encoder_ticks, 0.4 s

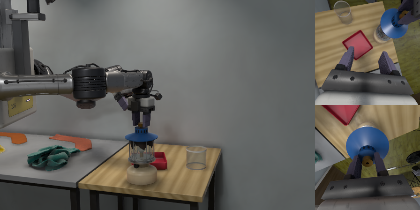R joints 92 3 -95 77 94 -86 -170, 538 78 237, 0 0 -100, 89 -45 0, 36. L joints 36 57 -25 130 -114 80 17, 472 260 275, 52 -37 -77, -58 -82 0, 65. Torso joints 338. Base. Camera 718 -1336 562, -8 98 -18, 100 8 -1
3100,2085,971,2922,3113,1067,118,36,2455,2701,1766,3532,754,2955,2243,65,338,0,0,2048

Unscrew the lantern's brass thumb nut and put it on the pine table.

3099,2085,969,2923,3112,1071,512,36,2451,2701,1765,3532,751,2952,2243,65,340,0,0,2048
